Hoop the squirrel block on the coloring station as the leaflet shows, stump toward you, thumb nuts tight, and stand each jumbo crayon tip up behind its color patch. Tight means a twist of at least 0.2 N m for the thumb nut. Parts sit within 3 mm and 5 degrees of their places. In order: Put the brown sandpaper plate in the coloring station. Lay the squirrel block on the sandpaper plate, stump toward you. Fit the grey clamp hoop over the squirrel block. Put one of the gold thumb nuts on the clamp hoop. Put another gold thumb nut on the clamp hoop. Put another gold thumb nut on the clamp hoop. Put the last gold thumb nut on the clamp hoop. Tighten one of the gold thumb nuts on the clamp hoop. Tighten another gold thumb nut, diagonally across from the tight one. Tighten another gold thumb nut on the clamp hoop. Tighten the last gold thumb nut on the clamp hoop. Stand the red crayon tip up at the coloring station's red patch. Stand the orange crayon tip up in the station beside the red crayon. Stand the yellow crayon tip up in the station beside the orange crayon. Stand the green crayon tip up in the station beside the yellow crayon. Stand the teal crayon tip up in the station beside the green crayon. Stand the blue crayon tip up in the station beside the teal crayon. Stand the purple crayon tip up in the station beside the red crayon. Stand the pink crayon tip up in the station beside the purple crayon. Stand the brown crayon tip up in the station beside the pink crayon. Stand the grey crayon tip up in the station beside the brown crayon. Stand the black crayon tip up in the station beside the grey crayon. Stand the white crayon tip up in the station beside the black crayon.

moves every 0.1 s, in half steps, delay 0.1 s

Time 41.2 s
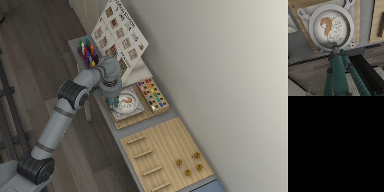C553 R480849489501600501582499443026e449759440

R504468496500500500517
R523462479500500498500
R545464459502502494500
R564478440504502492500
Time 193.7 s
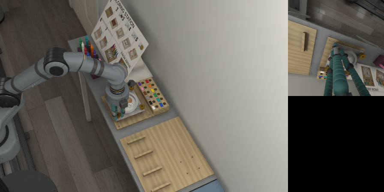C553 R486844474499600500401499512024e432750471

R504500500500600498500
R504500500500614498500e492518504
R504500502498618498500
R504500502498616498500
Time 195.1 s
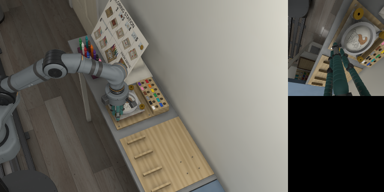C553 R486844475500600500489500599024e430754472

R504500500500400500508
R504500502500380500500
R502500502500380500500
R500500500500382500500
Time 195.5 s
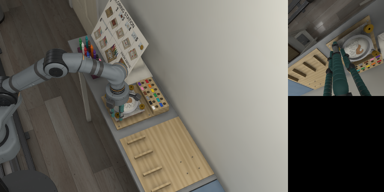C553 R487844475500600500435500576033e431753472

R498500500500382500500
R500500500502382500500
R500500500502382502500
R500498498500382502500e504492496
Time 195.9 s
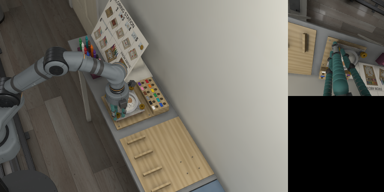C553 R487844475500600500400500497033e431750471

R500500500500382500500
R500500500500382500500
R500500500500382502500
R502500500500382502500
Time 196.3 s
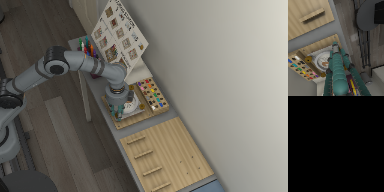C553 R487844475500600499449499414033e433747470

R500500500502380502500
R498500500502382500500
R500500500500380500500e504496498
R500500500500382500500
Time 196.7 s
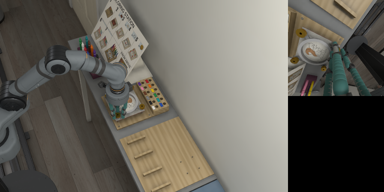C553 R487844475500600500525500403033e434745469

R500500500500382502500
R500500500500382502500
R500500500500382502500
R500500500500382500500
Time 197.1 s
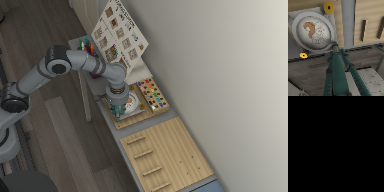C553 R487844475500600499595500469033e435743468

R500500500500380500500
R500500500500380502500
R500500500500396502467
R500500500500480500500e498502502
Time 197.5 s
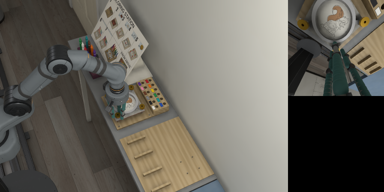C553 R487844475500600499589500545033e436742466

R500500500500570500500
R500500502500612498500
R502500502500620498500
R504500502500622498500
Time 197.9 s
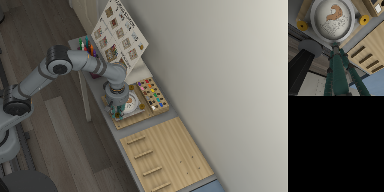C553 R486844474500600499598500521025e435743467

R504500502500622498500
R504500502500622498500
R504500502500620498500e492512510
R504500502500620498500
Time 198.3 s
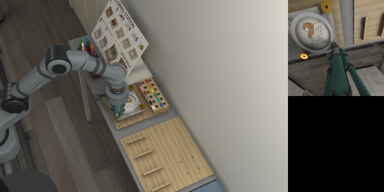C553 R486844474499600499577500436024e435744468

R504500502500620498500
R504500502500620498500
R504500502498620498500
R506500500498620498500
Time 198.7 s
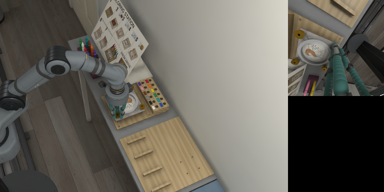C553 R486845475499600500498500400024e433746469

R506500500498620498500
R504500500498622496500
R504500500498620496500
R504500500498620498500e490518508
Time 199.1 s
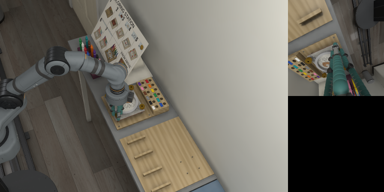C553 R486845475499600500421499439024e432748470

R504498500500622498500
R504498500498622498500
R504498500498620498500
R504498498498620498500
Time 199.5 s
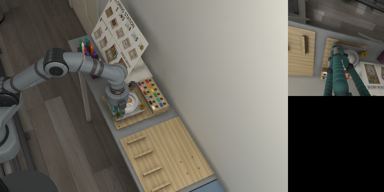C553 R486845475499600500406499535024e431752472

R504498498498620498500
R502500500498620498500
R502500500498612498500
R502500500498570500500
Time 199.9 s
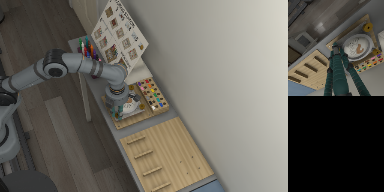C553 R486845475500600500458500591024e430753472

R502500500500524500500
hold
hold
R502498500500450500510
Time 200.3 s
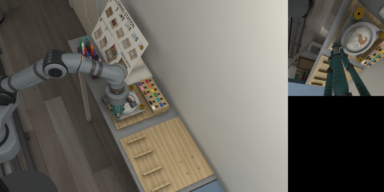C553 R486845475500600500489500599024e430754472

R502498500500400500508
R502500500500382500500
R500500498500380500500
R500500500500380500500e502492498
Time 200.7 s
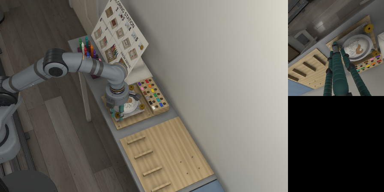C553 R487845475500600500427500569033e431751472

R500500500500380502500
R500500500500382502500
R500500500500382500500
R500500500502382500500
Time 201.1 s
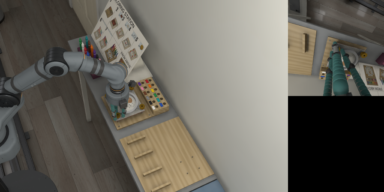C553 R487845475500600499401500486033e432749471

R498500500502380502500
R500500500500380502500
R502500500500382500500e502494498
R500500500500382500500
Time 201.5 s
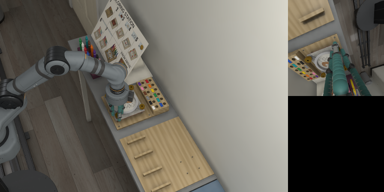C553 R487845475500600500440500420033e433747470

R498500500500382500500
R500500500500382502500
R502500500500380502500
R500500500500380502500
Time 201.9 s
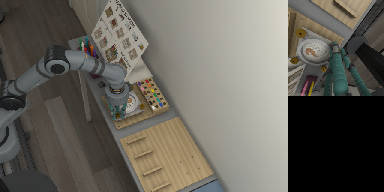C553 R487844475500600499524499403033e433745469

R500500500500382502500
R500500500502382502500
R500500500502382502500e502496494
R500500498500380500500
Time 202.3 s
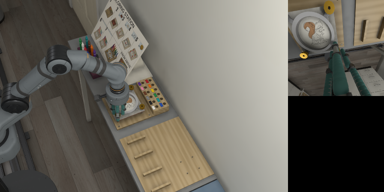C553 R487845475500600500591500459033e435744468

R498500500500380500500
R500500500500382500500
R502500500500398500467
R500500500500482500500
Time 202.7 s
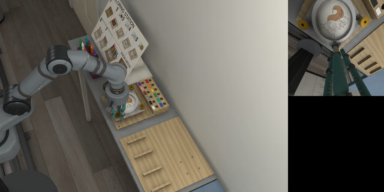C553 R487845475500600500584500554033e436742466

R498500500500570500500
R500500500500612500500
R502500502500618500500
R504500502500620500500
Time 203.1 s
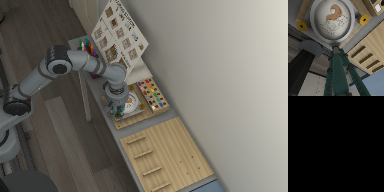C553 R486845474500600499598500520025e435742467

R504500502500620498500e492510510
R504500502500620498500
R504500502500618498500
R504500502500618498500
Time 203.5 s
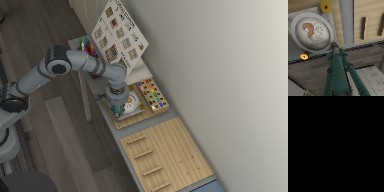C553 R486845474499600499576500435024e435745468

R504500502500620498500
R504500502500620498500
R504500502498620498500
R504500502498620498500e490514510
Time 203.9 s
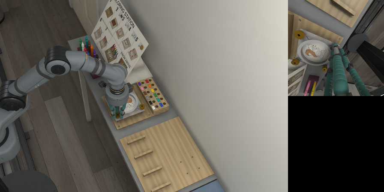C553 R486845474499600500486500401024e433746470

R504500500498620498500
R504500500498618498500
R504500500498618498500
R504500500498620498500
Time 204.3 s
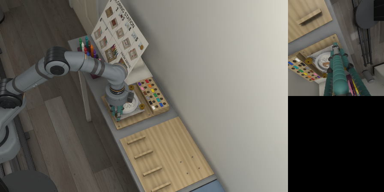C553 R486845475499600500420499439024e432749471

R504500500498620498500
R504500500498620498500
R504500500498618498500
R504500500498618498500e492516506
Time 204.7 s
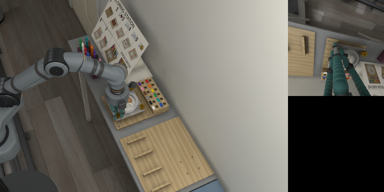C553 R486845475499600501403499525024e431751471

R504500500498620498500
R504500500498618500500
R504500498498612500500
R504500500498570500500
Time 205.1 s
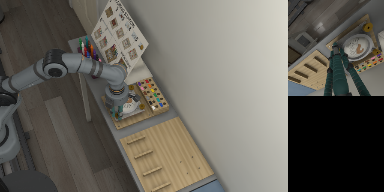C553 R486845475500600501458499591024e430753472

hold
R502500500498504500500
hold
hold
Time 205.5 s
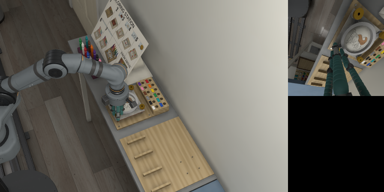C553 R486845475500600500489500599024e430754472

R502500500500448500510
R502500500500400500508
R502500498500382500500
R500498498500380500500
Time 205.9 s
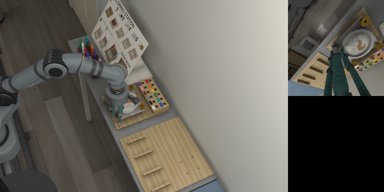C553 R487845475500600500444500583033e431752472

R500498500500380500500e502494500
R500500500500382500500
R500502502500382500500
R500500500500380500500
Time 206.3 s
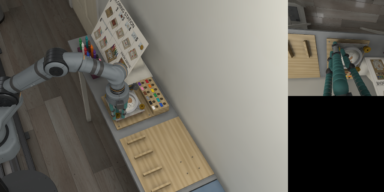C553 R487845475500600500402500520033e431751472

R500500500500382500500
R500500500500382502500
R500500500500382502500
R500500498502382502500
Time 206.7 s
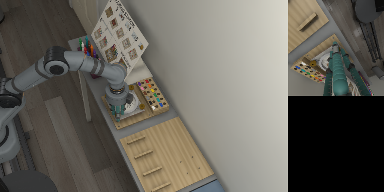C553 R487845475500600499424500435033e432748471

R500498500502380500500
R500500500500380500500
R500500500500382500500e504498498
R500500500500382502500
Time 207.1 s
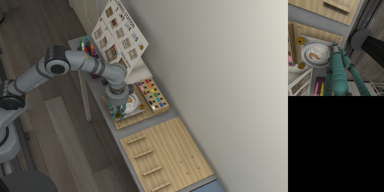C553 R487845475500600499514499401033e433746470

R500500500500382502500
R500500500500382500500
R500500498500382500500
R500500500500382502500
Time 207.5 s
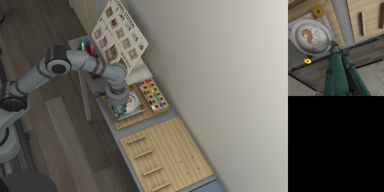C553 R487845475500600500580499440033e434744469

R500500500500380502500
R500500500500380502500
R500500500500382500500
R500500500500398500467
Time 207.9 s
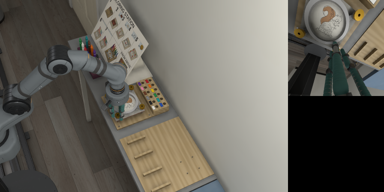C553 R487845475500600499597500525033e436742467

R500500500500480500500
R500500500500570500500
R500500502500612500500e492512512
R504500500500620498500
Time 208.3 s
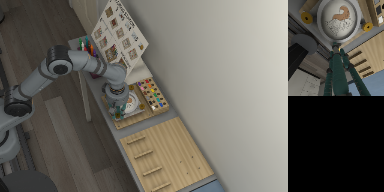C553 R486845475500600499591501541026e436742466

R504500500500620498500
R506500500500622498500
R506500500500622498500
R504500500500622498500
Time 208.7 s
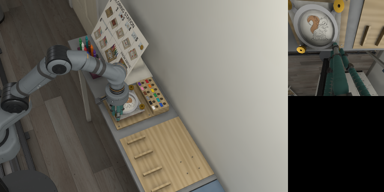C553 R486845475499600500589501455025e435744468

R504500500498622498500
R504500500498620498500
R504500500498620498500
R504500500500622498500
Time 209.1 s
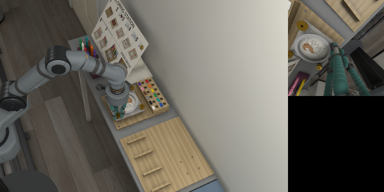C553 R486845475499600500509500400024e434746469

R504500500498620498500e490512508
R504500500498620498500
R502500500498620498500
R502500500498620498500
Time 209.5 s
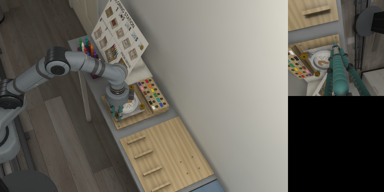C553 R486845475499600500436499423024e433748470

R502500500498620498500
R502500500498618498500
R502500500498618498500e490514506
R502500500498620498500
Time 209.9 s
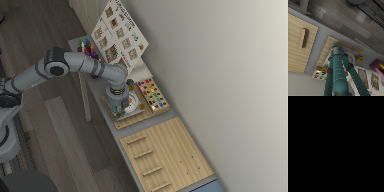C553 R486845475499600500401499513024e431751471

R502500500498620498500
R502500500498618498500
R502500502498618498500
R502500502498610500500
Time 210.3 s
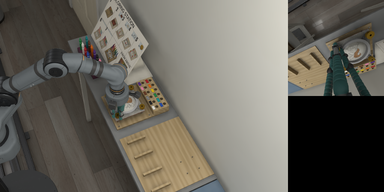C553 R486845474500600500439500579024e430753472

R504500502500570500500
hold
R504500502500504500500
hold
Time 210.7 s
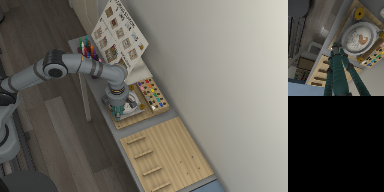C553 R486845474500600500488500599024e430754472

hold
R502500500500500500500
hold
hold
hold
R500500500500500500500
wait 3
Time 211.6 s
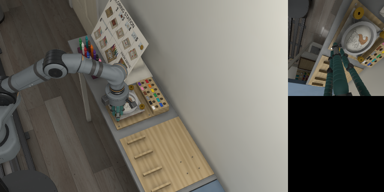C553 R486845474500600500490500599024e430754472

R500500500500490500510
R502500500500448500508
R504500502500404500500
R502500502500384500500
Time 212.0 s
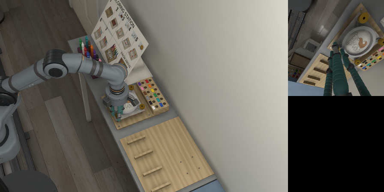C553 R487845474500600500464500593032e430754472

R500500500500380500500
R500500500500380500500
R500498500500380500500
R500500500502380502500
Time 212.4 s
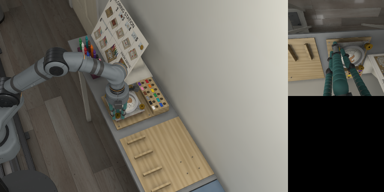C553 R487845475500600499405500530033e431751472

R500500500502382502500
R500500498500382500500
R500500500500382500500e500494498
R500500500500380500500
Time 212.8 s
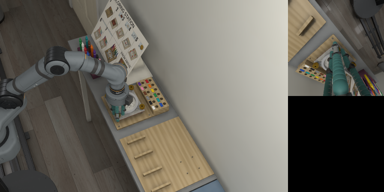C553 R487845474500600499417500445033e432748471

R500500500500380502500
R500500500500380502500
R500500500500382502500
R500500500502382502500
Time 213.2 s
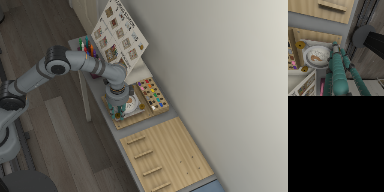C553 R487845475500600499492499400033e433746470

R500500500502382502500
R500500500500382500500
R500500500500382500500
R500500500500380500500e504496496
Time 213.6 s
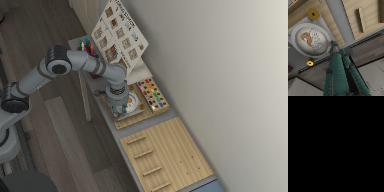C553 R487845475500600499580499439033e435744468

R500500500500380502500
R500500500500382502500
R500500500500382502500
R500500500500380500500
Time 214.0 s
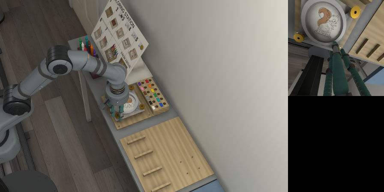C553 R487845475500600499599500513033e436743467

R500500500500398500467
R500500500500480500500
R500500500502568500500
R502500500500612500500
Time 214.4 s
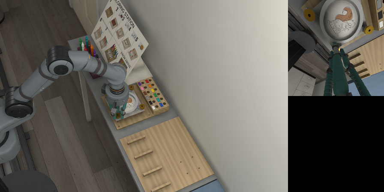C553 R486845475500600500591500542025e436742466

R504500500500622500500e492510512
R504500500500620498500
R502500500500620498500
R504500500500620498500
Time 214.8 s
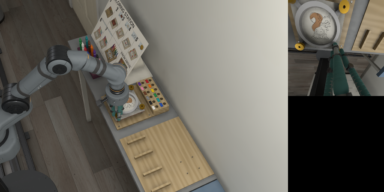C553 R486845474500600500589500455024e435744468

R504500500500620498500
R504500500500620498500
R504500502498618498500
R504500502498618498500
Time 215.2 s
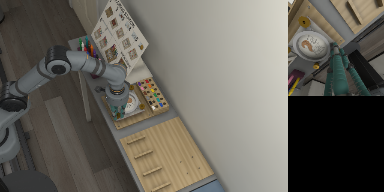C553 R486845474499600500520500402024e434745469

R504500502500618498500
R504500502500618498500
R504500502500618498500e490516508
R504500502498620498500
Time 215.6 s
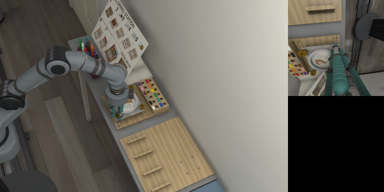C553 R486845474499600500445500416024e433747470

R504500502498618498500
R504500500500618498500
R504500500500620498500
R504500500498620498500
